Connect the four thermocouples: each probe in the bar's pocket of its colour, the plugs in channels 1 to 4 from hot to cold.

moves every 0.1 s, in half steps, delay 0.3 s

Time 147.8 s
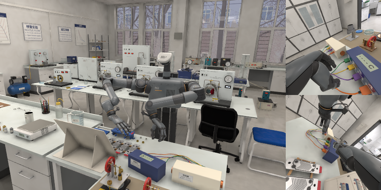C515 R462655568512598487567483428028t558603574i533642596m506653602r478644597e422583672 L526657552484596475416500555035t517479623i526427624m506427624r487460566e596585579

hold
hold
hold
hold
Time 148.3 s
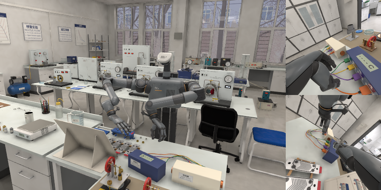C515 R463655567512598487567482428028t558603574i533642596m506653602r478644597e422583672 L525657552484596475416500555035t517479623i526427624m506427624r487460566e596585579

done
